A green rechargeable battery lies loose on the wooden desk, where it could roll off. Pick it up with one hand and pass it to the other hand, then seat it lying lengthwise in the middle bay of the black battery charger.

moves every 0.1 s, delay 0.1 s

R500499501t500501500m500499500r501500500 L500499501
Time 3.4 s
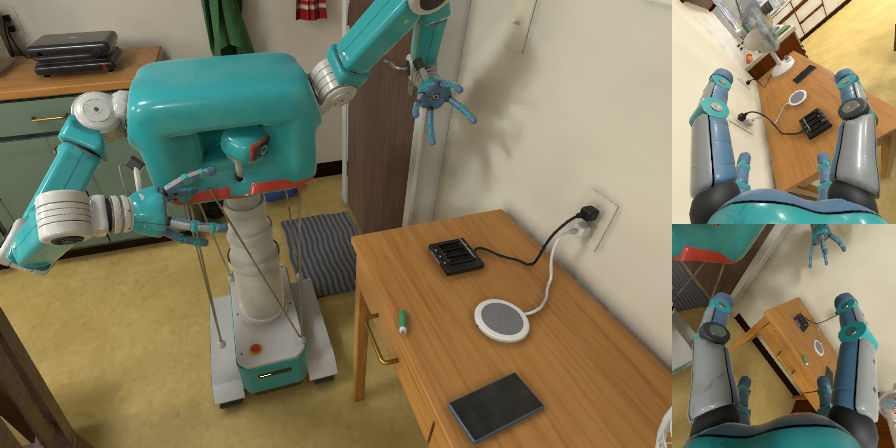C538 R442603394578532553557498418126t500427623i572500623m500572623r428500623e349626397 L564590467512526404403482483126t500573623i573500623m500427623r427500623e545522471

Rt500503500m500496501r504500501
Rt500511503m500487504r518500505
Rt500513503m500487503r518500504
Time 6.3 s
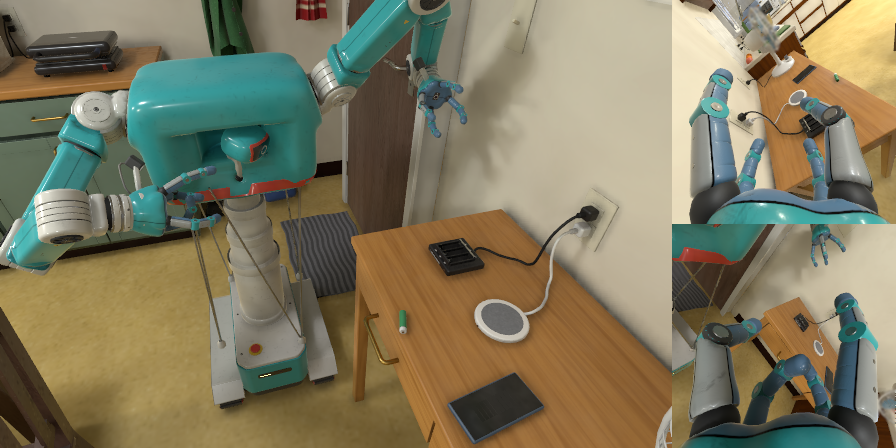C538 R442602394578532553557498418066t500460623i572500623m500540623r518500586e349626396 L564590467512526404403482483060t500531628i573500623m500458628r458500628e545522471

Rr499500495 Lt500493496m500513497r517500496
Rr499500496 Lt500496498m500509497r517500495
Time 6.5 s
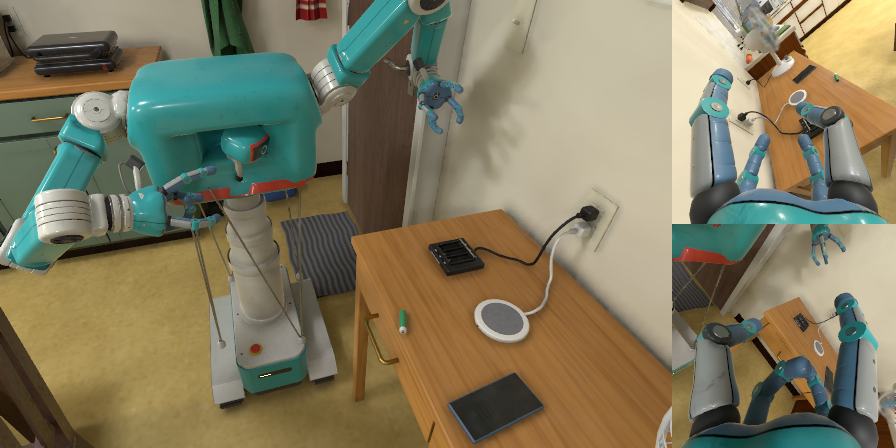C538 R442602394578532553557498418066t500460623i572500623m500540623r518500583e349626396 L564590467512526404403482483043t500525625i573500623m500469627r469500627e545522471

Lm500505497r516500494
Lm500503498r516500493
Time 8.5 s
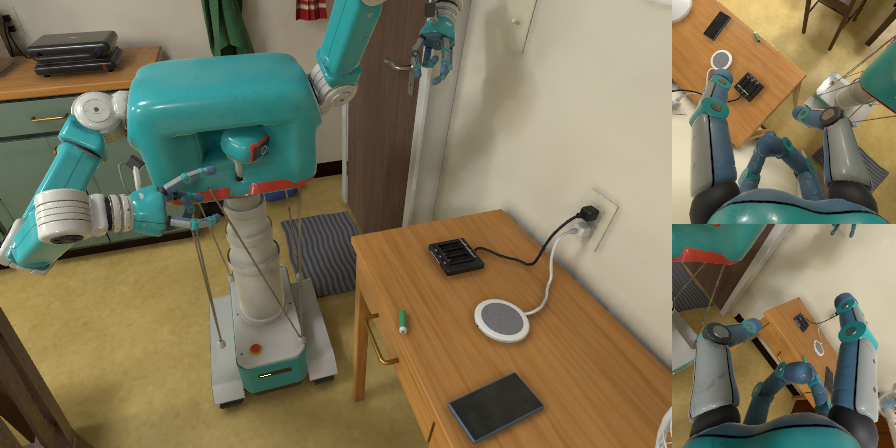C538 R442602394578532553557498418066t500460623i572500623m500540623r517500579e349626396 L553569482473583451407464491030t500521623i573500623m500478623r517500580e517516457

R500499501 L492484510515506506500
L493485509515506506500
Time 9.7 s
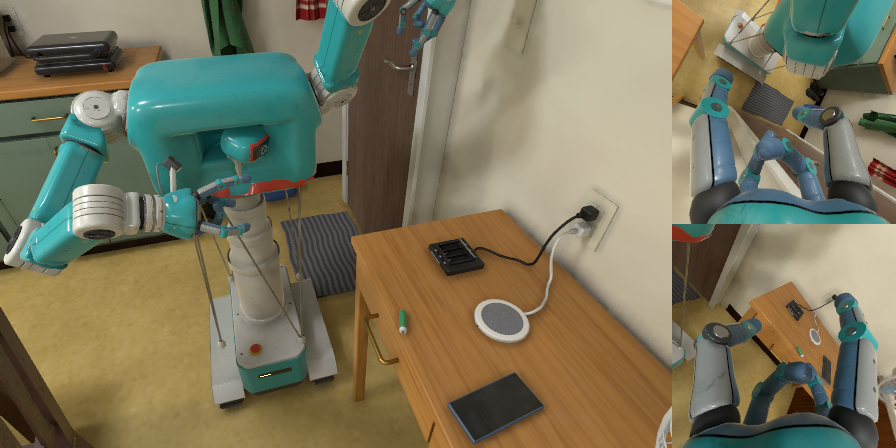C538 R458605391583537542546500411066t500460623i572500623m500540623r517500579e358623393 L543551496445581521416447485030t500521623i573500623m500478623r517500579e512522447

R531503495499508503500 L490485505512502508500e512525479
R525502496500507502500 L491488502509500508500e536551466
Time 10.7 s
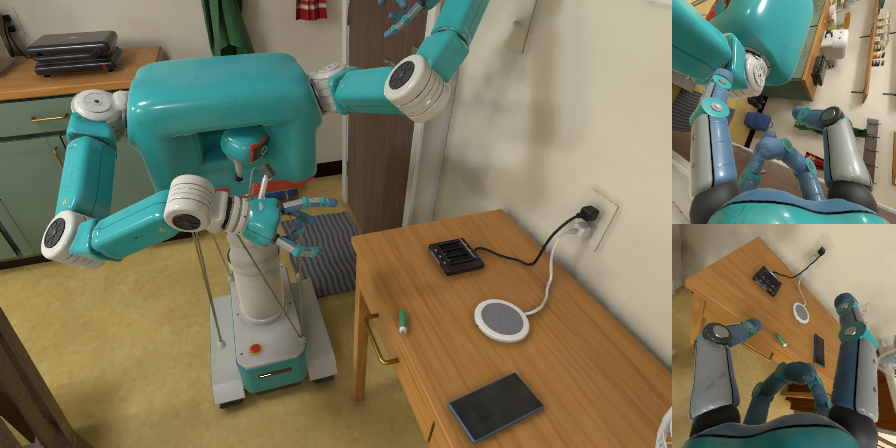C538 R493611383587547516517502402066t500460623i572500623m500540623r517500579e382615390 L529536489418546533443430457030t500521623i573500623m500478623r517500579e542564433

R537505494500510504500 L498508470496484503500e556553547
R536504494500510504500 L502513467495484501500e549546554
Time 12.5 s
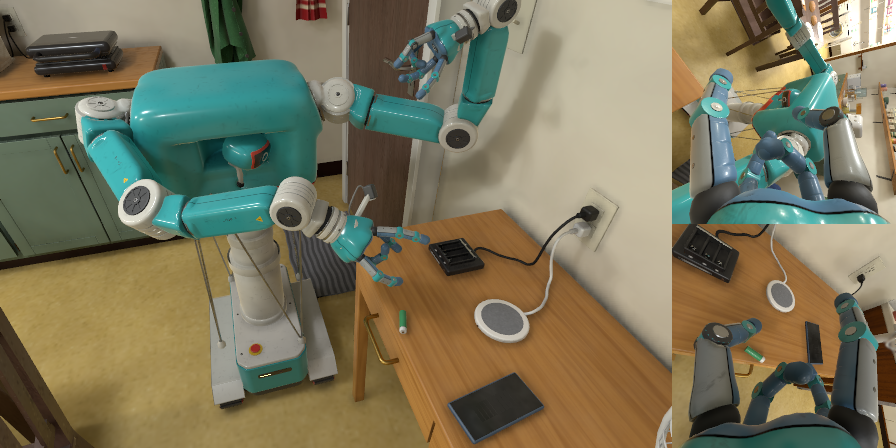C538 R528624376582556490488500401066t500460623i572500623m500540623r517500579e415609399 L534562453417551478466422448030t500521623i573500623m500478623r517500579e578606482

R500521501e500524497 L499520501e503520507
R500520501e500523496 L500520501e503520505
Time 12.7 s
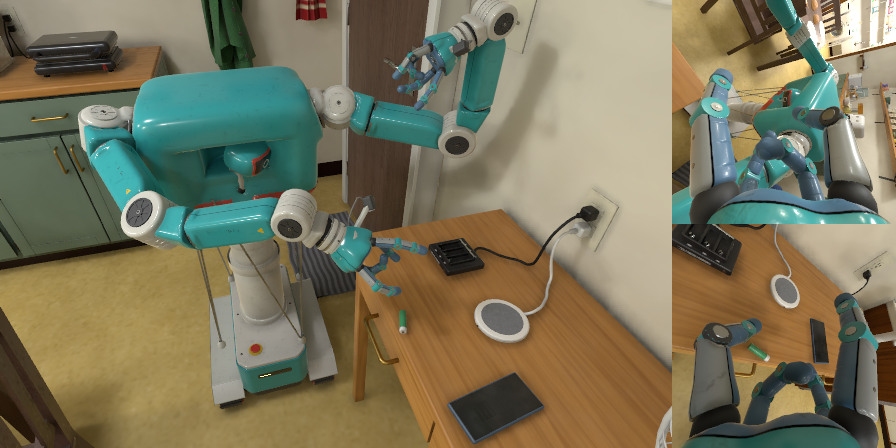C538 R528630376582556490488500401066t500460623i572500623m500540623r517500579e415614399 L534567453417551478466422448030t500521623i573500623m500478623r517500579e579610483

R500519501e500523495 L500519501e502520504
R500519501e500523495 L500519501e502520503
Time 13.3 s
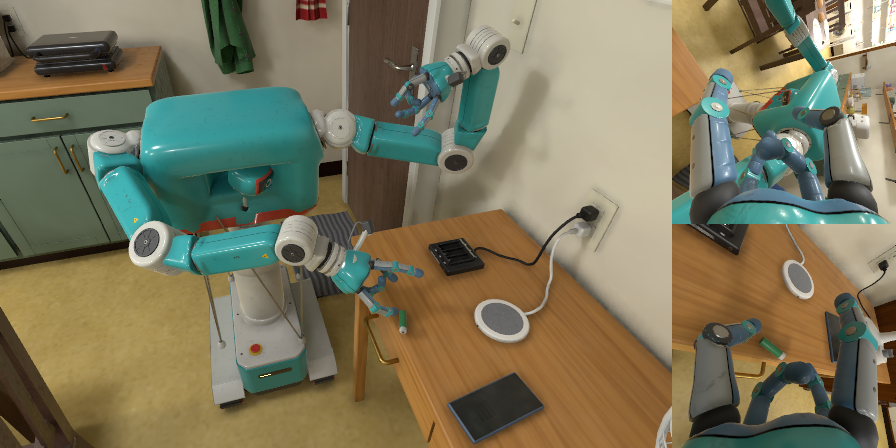C538 R528643376582556490488500401066t500460623i572500623m500540623r517500579e415629395 L534581453417551478466422448030t500521623i573500623m500478623r517500579e581623486

R500510502e500519494 L500512503e503513502
Re500510496 Le502506503
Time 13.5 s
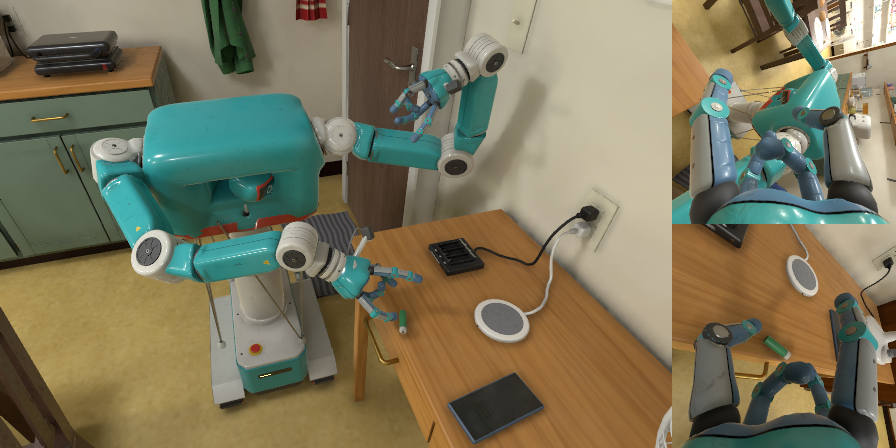C538 R528646376582556490488500401066t500460623i572500623m500540623r517500579e415634394 L534584454417551478466422448030t500521623i573500623m500478623r517500579e581626486

L499499502
hold
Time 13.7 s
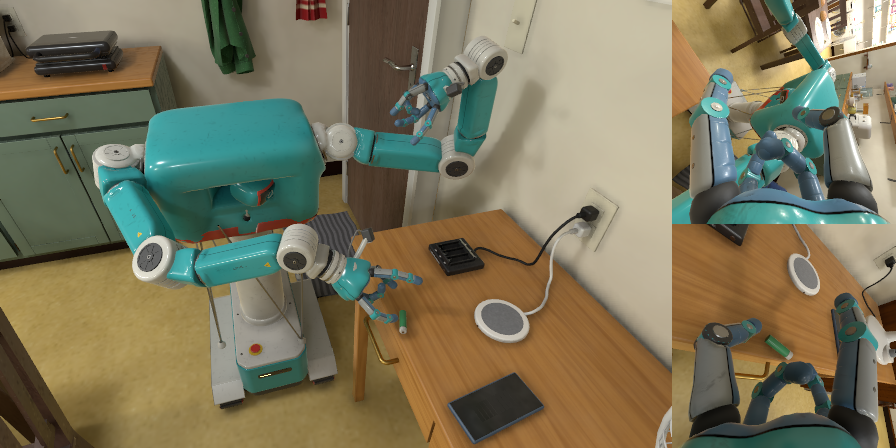C538 R528646376582556490488500401066t500460623i572500623m500540623r517500579e415635394 L534584454417551478466422448030t500521623i573500623m500478623r517500579e582626486

hold
hold
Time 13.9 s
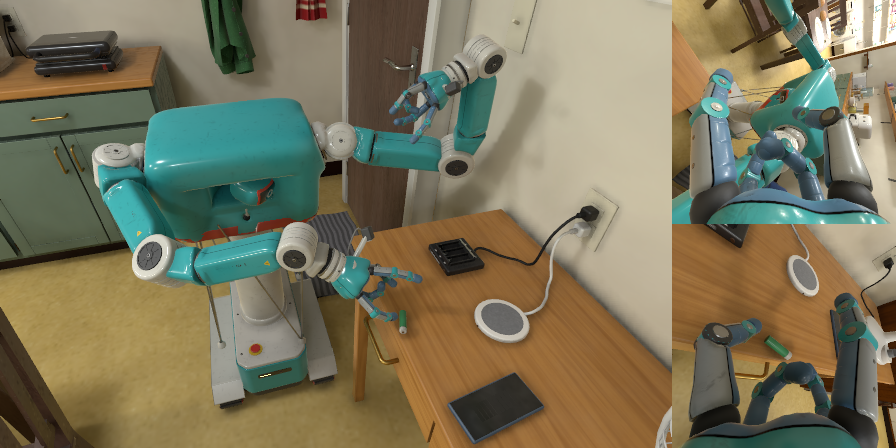C538 R528645376582556490488500401066t500460623i572500623m500540623r517500579e415634394 L534584454417551478466422448030t500521623i573500623m500478623r517500579e581626487

R502509495
R506517490
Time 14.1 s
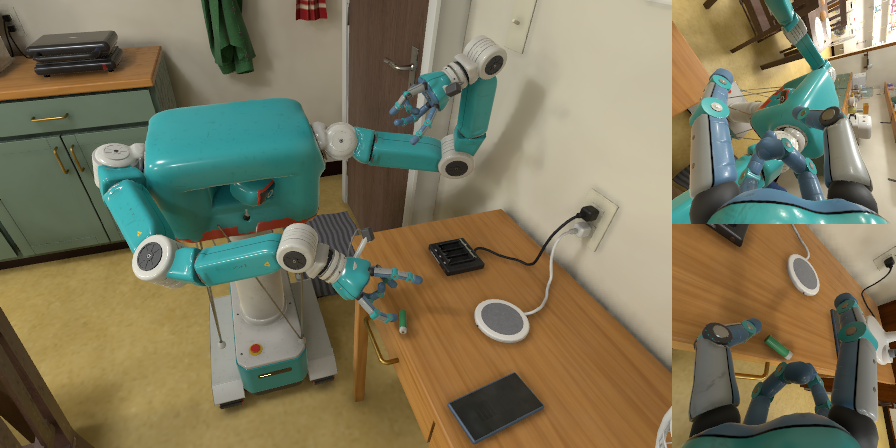C538 R528647375582556490488500401066t500460623i572500623m500540623r517500579e415635394 L534584454417551478466422448030t500521623i573500623m500478623r517500579e581626487

R508520490
R508517494
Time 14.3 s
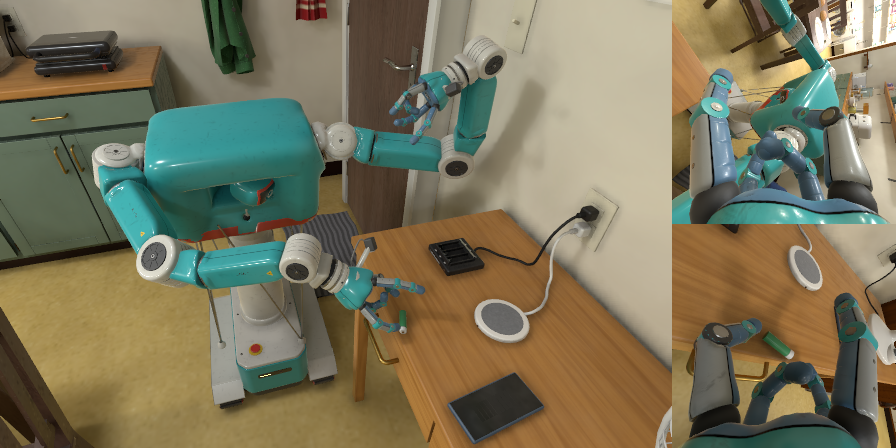C538 R529651373582556490488500401066t500460623i572500623m500540623r517500579e416635395 L534584454417551478466422448030t500521623i573500623m500478623r517500579e581626487

R507513498
R505509499
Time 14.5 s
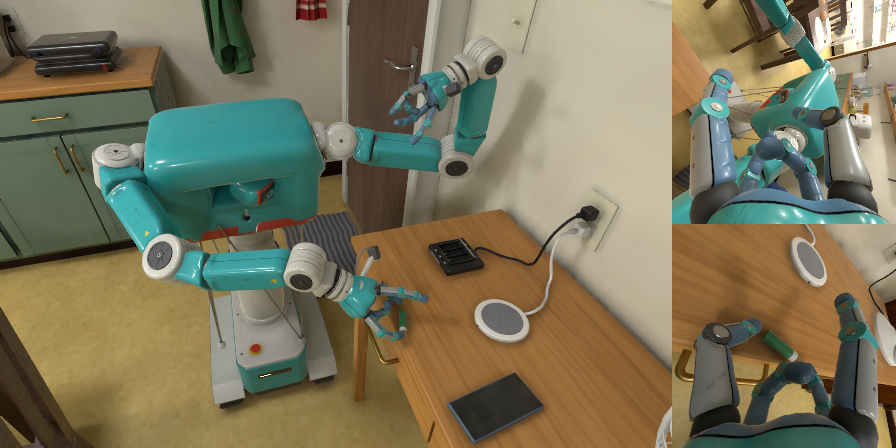C538 R531655372582556490488500401066t500460623i572500623m500540623r517500579e419636398 L534584454417551478466422448030t500521623i573500623m500478623r517500579e581626487

R503504500
hold
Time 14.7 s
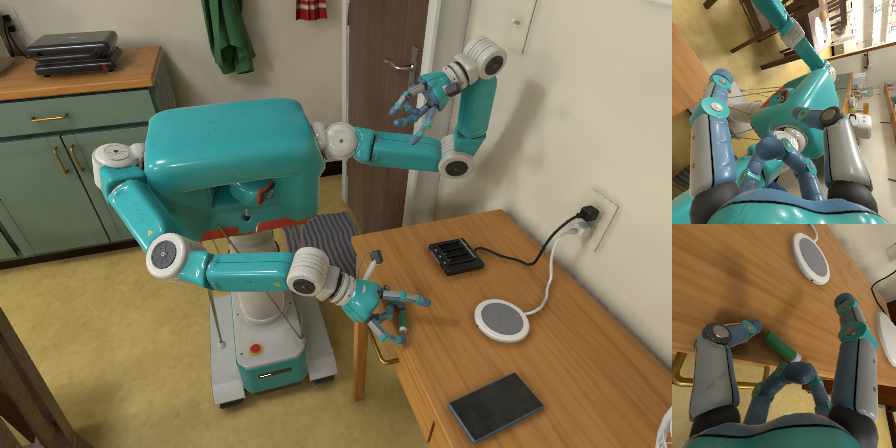C538 R532657372582556490488500401066t500460623i572500623m500540623r517500579e419636398 L534584454417551478466422448030t500521623i573500623m500478623r517500579e581626487

R500499501
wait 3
R500498501e499497498
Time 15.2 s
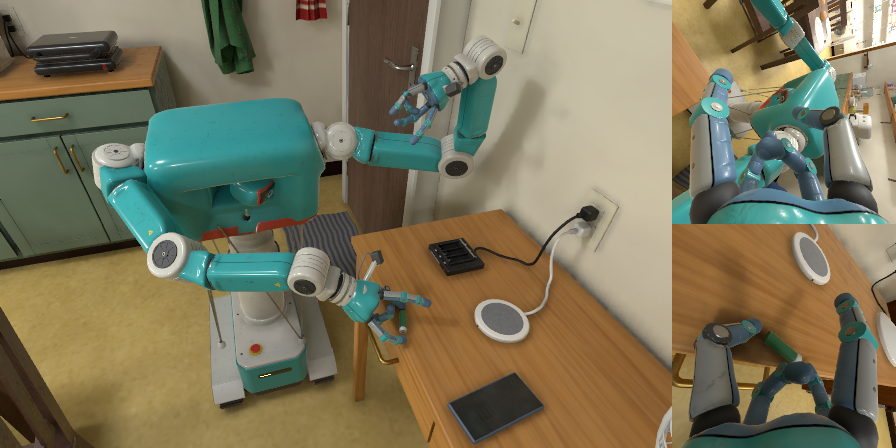C538 R532657372582556490488500401067t500460623i572500623m500540623r517500579e420636398 L534584454417551478466422448030t500521623i573500623m500478623r517500579e581626486

Re499496498
hold
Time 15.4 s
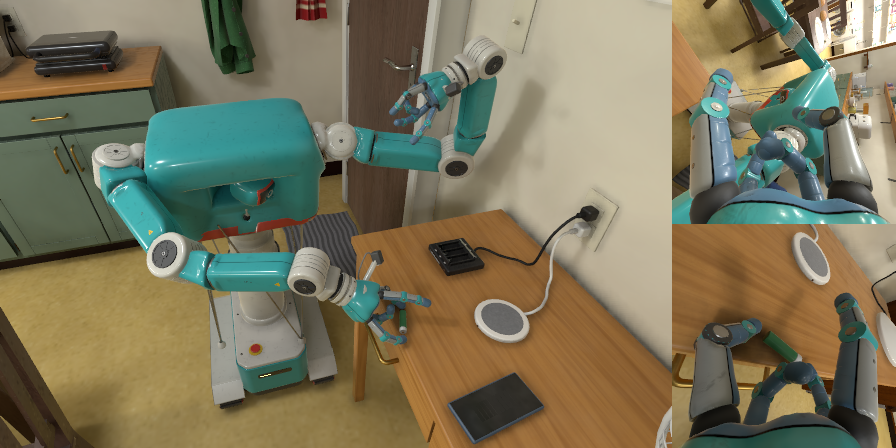C538 R532657372582556490488500401067t500460623i572500623m500540623r517500579e420636398 L534584454417551478466422448030t500521623i573500623m500478623r517500579e581626486

hold
R500499501
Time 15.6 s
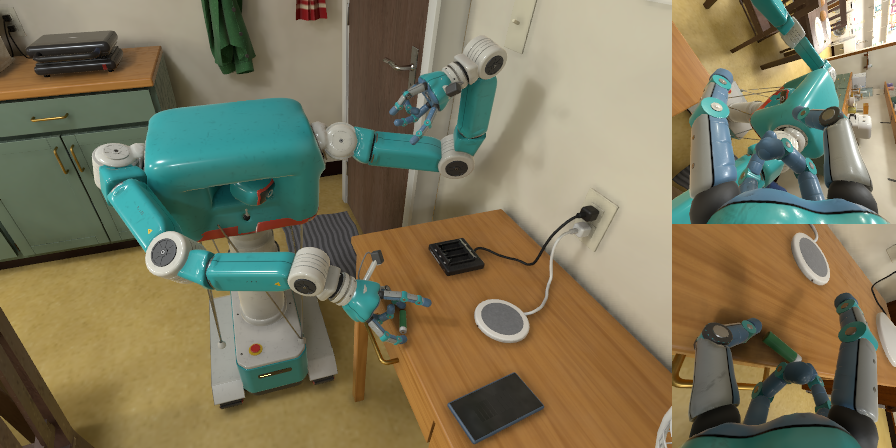C538 R532657372582556490488500401067t500460623i572500623m500540623r517500579e420635398 L534584454417551478466422448030t500521623i573500623m500478623r517500579e581626486

Rt500509500m500491500
Rt500512500m500489500
Rm500490500
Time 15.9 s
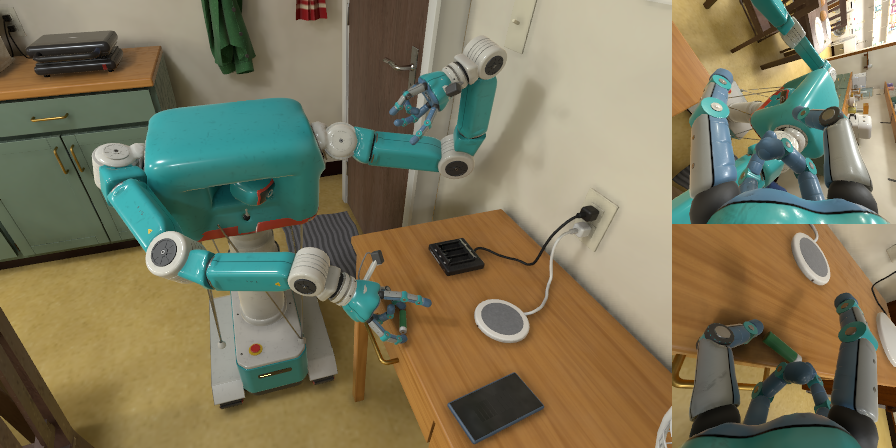C538 R532657372582556490488500401054t500467623i572500623m500534623r517500579e420635398 L534584454417551478466422448030t500521623i573500623m500478623r517500579e581626486

hold
Rt500503500m500495500
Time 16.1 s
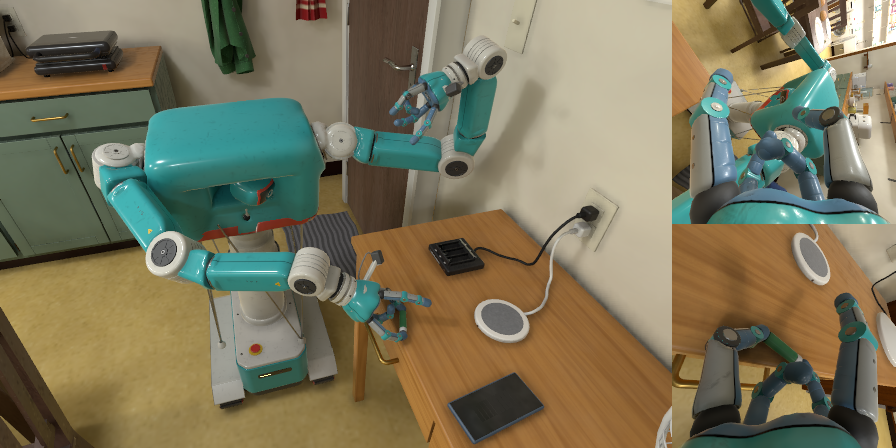C538 R532657372582556490488500401048t500470623i572500623m500531624r517500579e420635398 L534584454417551478466422448030t500521623i573500623m500478623r517500579e581626486

Rt500504500m500492499
Rt500506499m500489498
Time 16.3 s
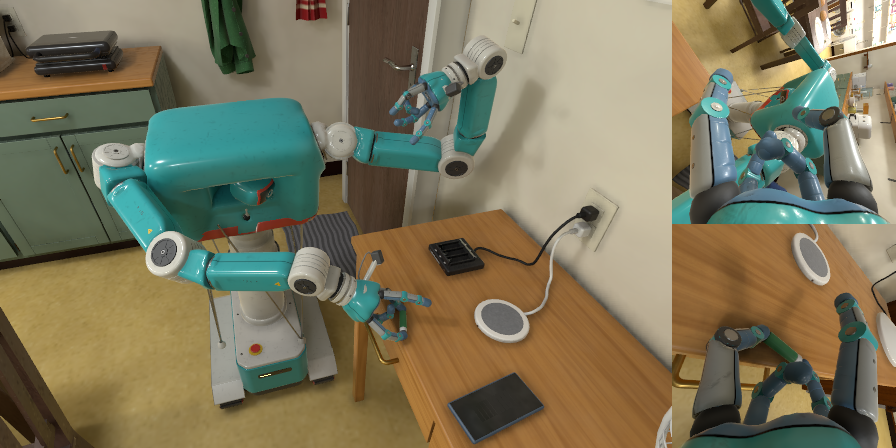C538 R532657372582556490488500401047t500470624i572500623m500531624r517500579e420635398 L534584454417551478466422448030t500521623i573500623m500478623r517500579e581626486

Rt500507499m500487497
Rt500509498m500486496
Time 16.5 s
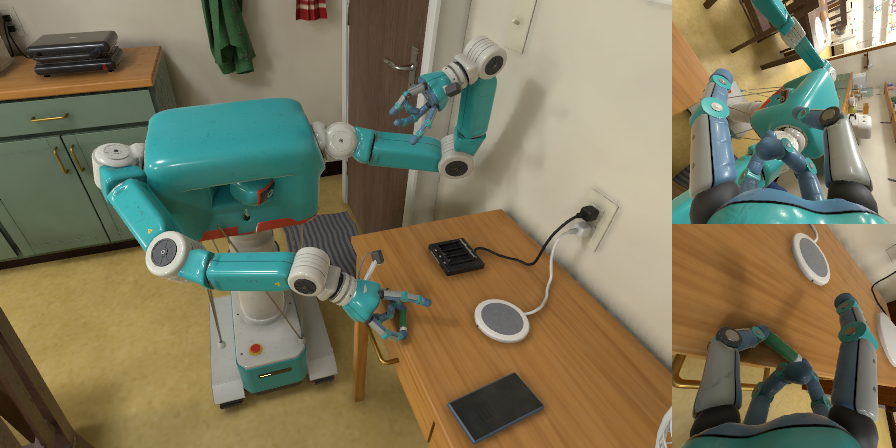C538 R532657372582556490488500401046t500470624i572500623m500530624r517500579e420635398 L534584454417551478466422448030t500521623i573500623m500478623r517500579e581626486

Rt500510497m500486495
hold
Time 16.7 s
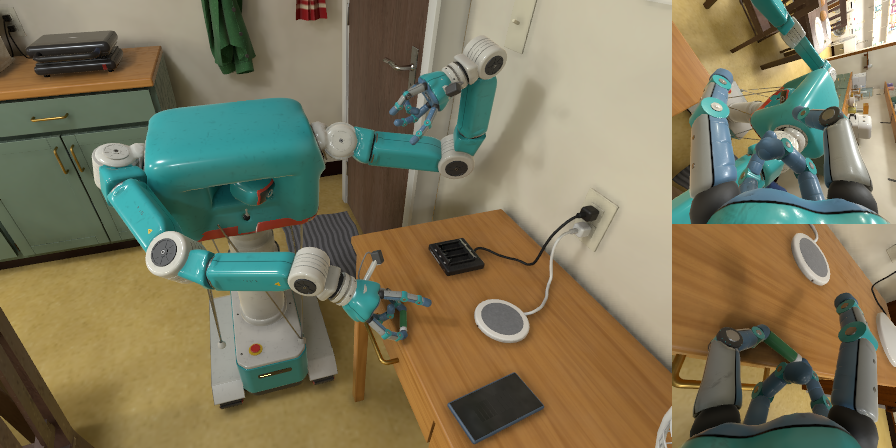C538 R532657372582556490488500401046t500470624i572500623m500530624r517500579e420635398 L534584454417551478466422448030t500521623i573500623m500478623r517500579e581626486

hold
Re499498498
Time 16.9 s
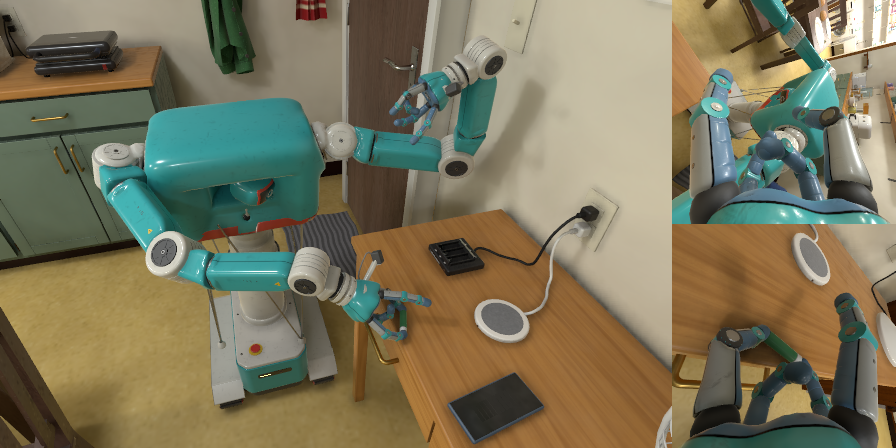C538 R532657372582556490488500401046t500471624i572500623m500530624r517500579e420635398 L534584454417551478466422448030t500521623i573500623m500478623r517500579e581626486

R500499501e498493495
Re497488494
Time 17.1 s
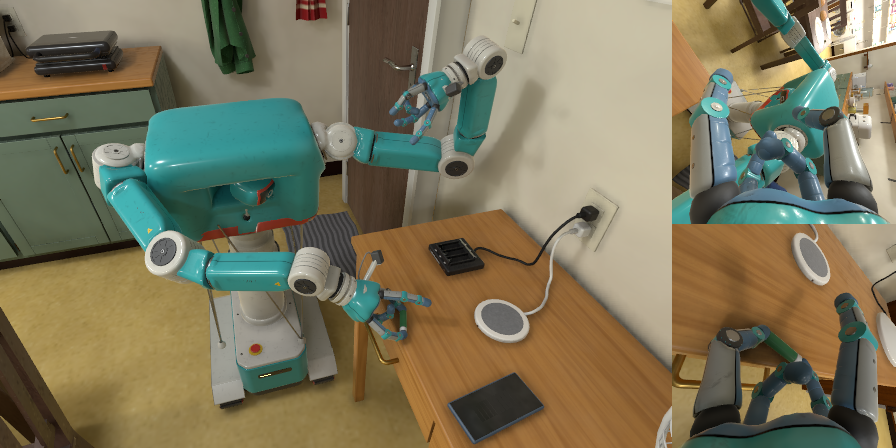C538 R532657372582556490488500401046t500471624i572500623m500530624r517500579e419635398 L534584454417551478466422448030t500521623i573500623m500478623r517500579e581626486

R500499501e497487494
Re498487495
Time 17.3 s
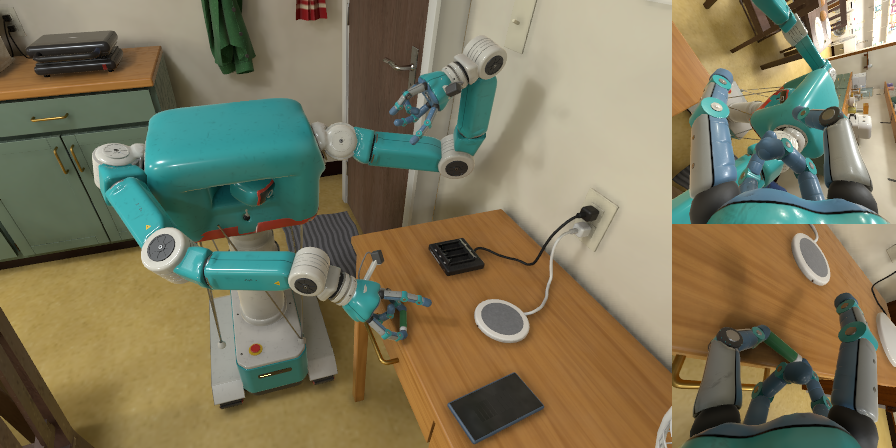C538 R533656372582556490488500401046t500471624i572500623m500530624r517500579e419632396 L534584454417551478466422448030t500521623i573500623m500478623r517500579e581626486

R500490502501499499500 L502505496500498499500e500502506
R501479505 L505512489500495497500e500504513
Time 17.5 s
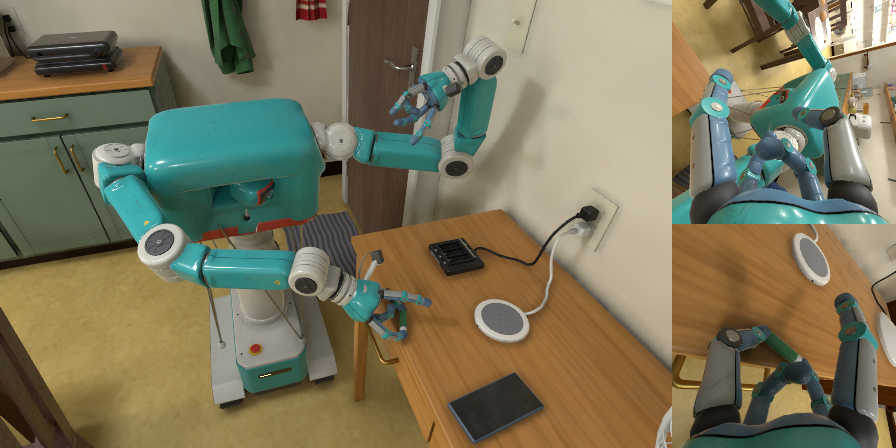C538 R533655372583556491488501401046t500471624i572500623m500530624r517500579e418628395 L535585453417551477466422447030t500521623i573500623m500478623r517500579e582626488

R502475512505498497500 L508519483500493496500e500505519
R502478520510496494500 L511523478500491496500e500505525
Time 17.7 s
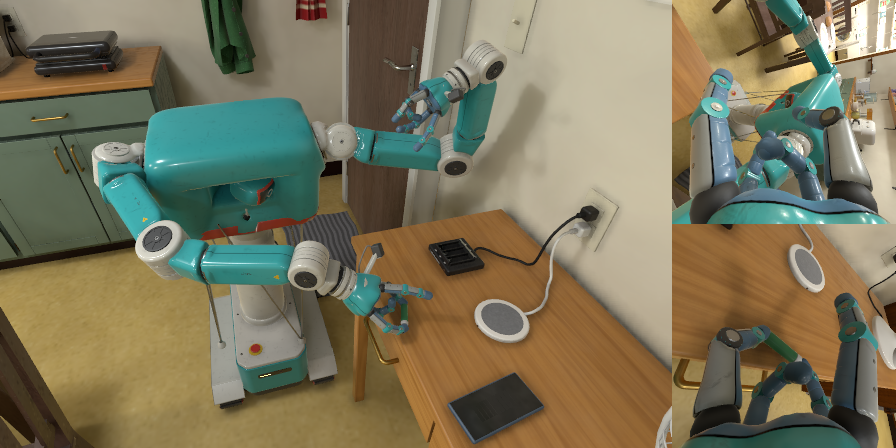C538 R533650375584554493490504401046t500471624i572500623m500530624r517500579e418626394 L536589449420554473467423446030t500521623i573500623m500478623r517500579e582627492

R501485524513494493500 L512527475500490495500e500505523
R501487526514494492500 L513529473500489494500e499508514
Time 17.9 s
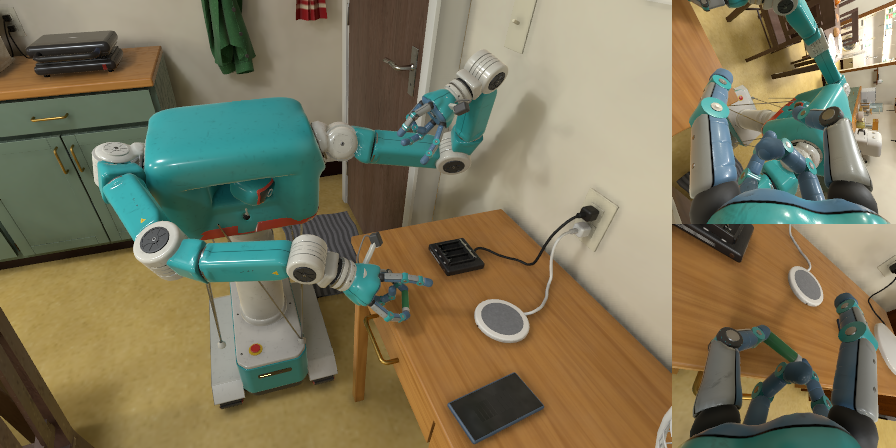C538 R534647379586551500493512401046t500471624i572500623m500530624r517500579e418627394 L539594445423556469468424444030t500521623i573500623m500478623r517500579e582628494

R501490527515494492500 L513530473500489494500e498512506
R501490527515494492500 L513530472500489495500
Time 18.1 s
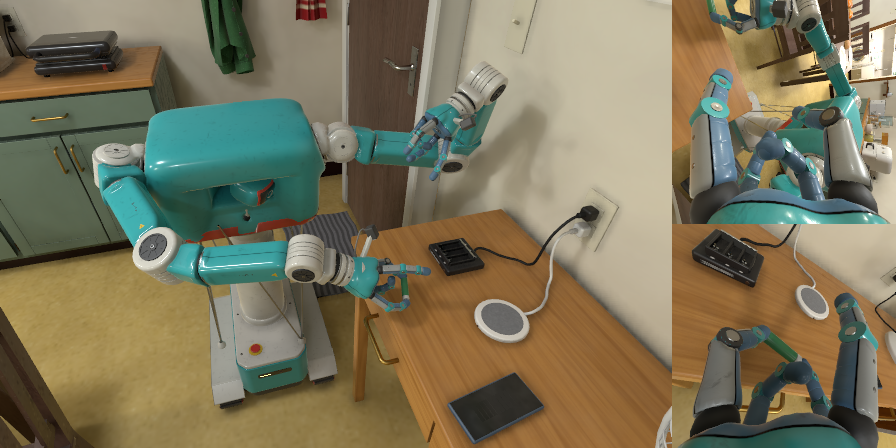C538 R534644386589544511500526403046t500471624i572500623m500530624r517500579e416632394 L542603436430560461470426440030t500521623i573500623m500478623r517500579e581631498

R501491527514494492500 L513531472500488495500
R501491527514494492500 L513530473500488494500
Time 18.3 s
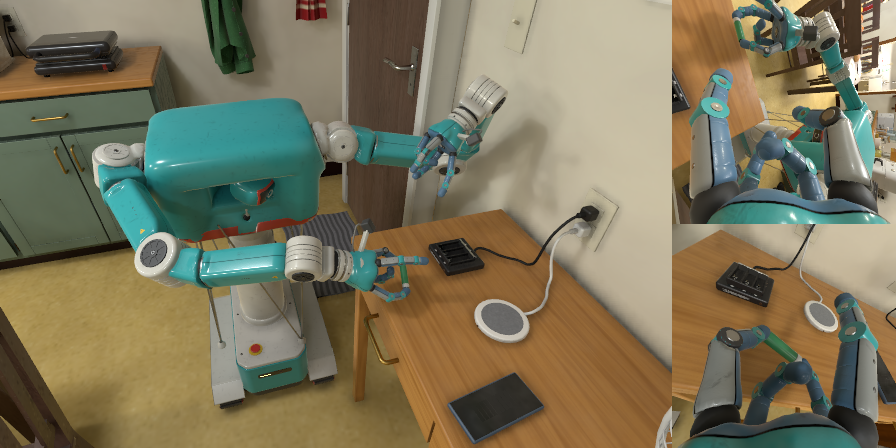C538 R535643392591536520506536407046t500471624i572500623m500530624r517500579e416636395 L546610430436562455472427438030t500521623i573500623m500478623r517500579e581634499

R501491528514494492500 L513530473500489494500
R501491527514494492500 L511530473500489494500
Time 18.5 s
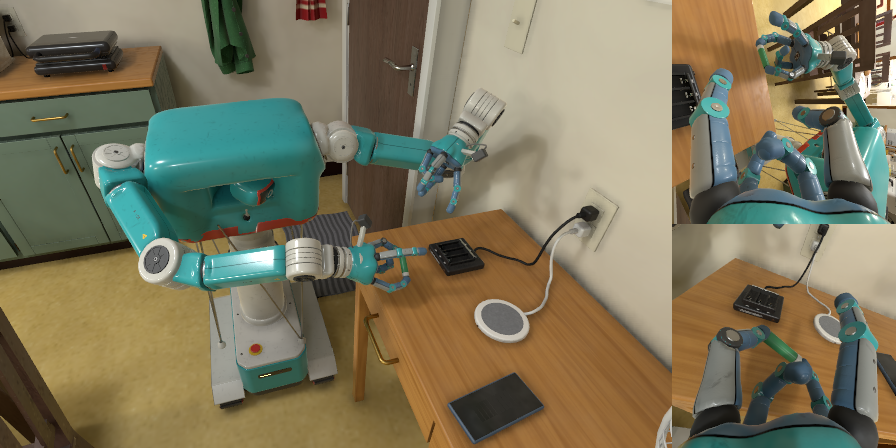C538 R535641397592530526511543410046t500471624i572500623m500530624r517500579e416638396 L548615425441564451474428436030t500521623i573500623m500478623r517500579e580635499

R501491526514494492500e502517509 L502528477500490495500
R501492524512495493500 L490524482500493497500
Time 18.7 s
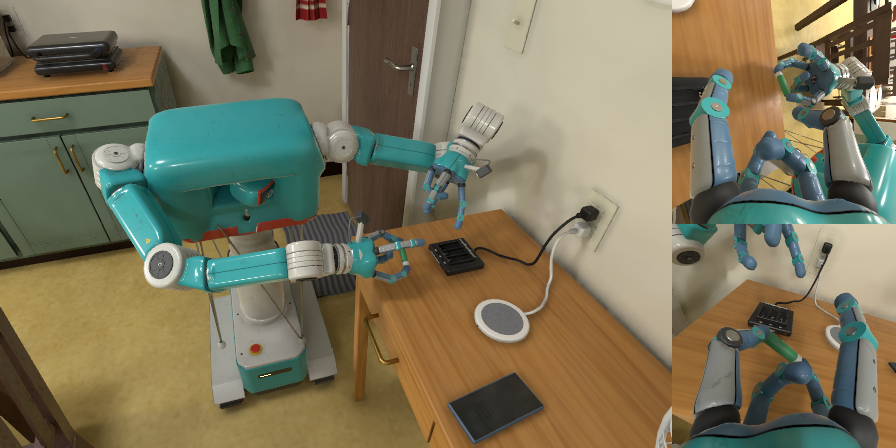C538 R535639405592519534520554418046t500471624i572500623m500530624r517500579e417644399 L550624418449567446477429434030t500521623i573500623m500478623r517500579e580638499

R501493520510496494500 L483517490500496498500
R500494515508497495500 L482509497
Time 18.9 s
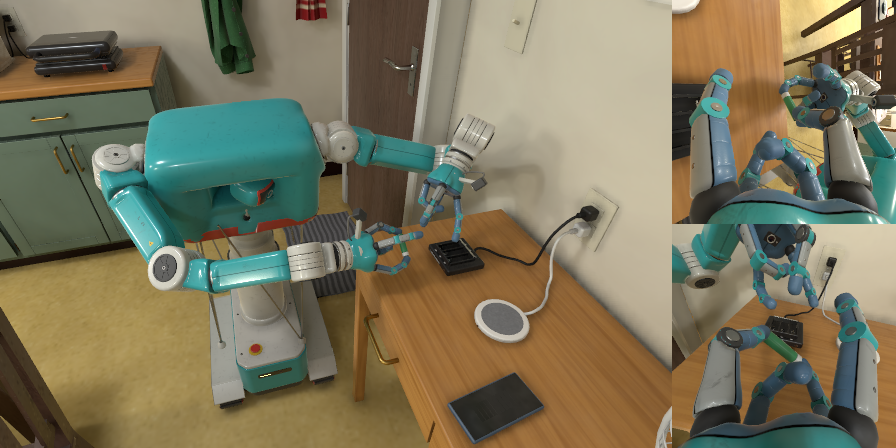C538 R536638408592514538523558422046t500471624i572500623m500530624r517500579e417645400 L547627415451568445477429433030t500521623i573500623m500478623r517500579e580639499

R500496509505498497500e500504503 L487503500
Re500499500 L494500500
